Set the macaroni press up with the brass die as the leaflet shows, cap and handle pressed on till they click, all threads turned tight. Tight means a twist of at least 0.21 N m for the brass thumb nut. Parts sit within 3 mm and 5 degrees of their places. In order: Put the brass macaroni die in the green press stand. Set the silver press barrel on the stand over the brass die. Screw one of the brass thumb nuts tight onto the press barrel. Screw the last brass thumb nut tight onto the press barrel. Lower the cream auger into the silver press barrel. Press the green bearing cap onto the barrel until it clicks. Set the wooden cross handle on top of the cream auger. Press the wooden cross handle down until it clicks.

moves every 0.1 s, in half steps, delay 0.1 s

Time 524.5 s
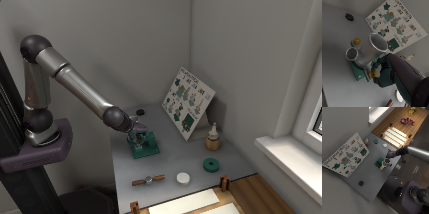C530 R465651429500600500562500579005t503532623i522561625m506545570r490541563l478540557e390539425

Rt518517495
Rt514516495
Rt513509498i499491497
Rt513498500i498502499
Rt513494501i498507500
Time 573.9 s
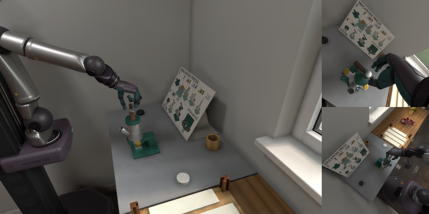C530 R460605442502600500591498542053t516509625i524579626m506576626r490540566l479539559e350531436

R484448397t499499500i500507500
R485462395m500504500
R485472402
R487480412
R490486432
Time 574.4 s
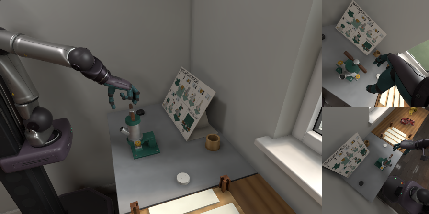C530 R457597424502600500591498542071t515504624i524589626m506589625r490540566l479539559e350531436

R494492457
hold
hold
hold
hold
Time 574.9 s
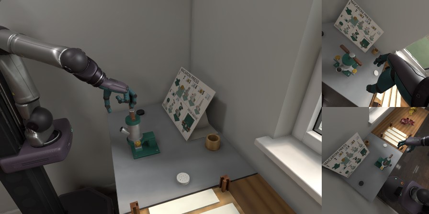C530 R456595416502600500591498542070t515504624i524589626m506590625r490540566l479539559e352531437

hold
R498500500
hold
R499502498
hold
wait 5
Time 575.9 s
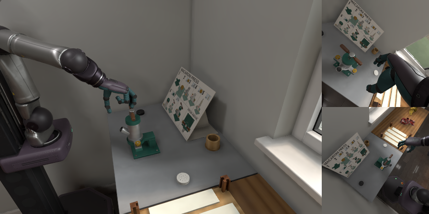C530 R456595415502600500591498542070t515504624i524589626m506590625r490540566l479539559e352531437

hold
hold
hold
hold
hold
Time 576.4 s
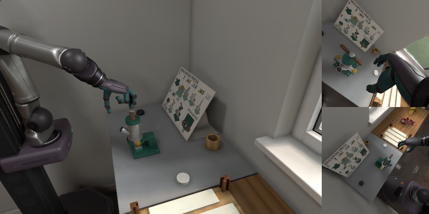C530 R456595415502600500591498542070t515504624i524589626m506590625r490540566l479539559e352531437

done
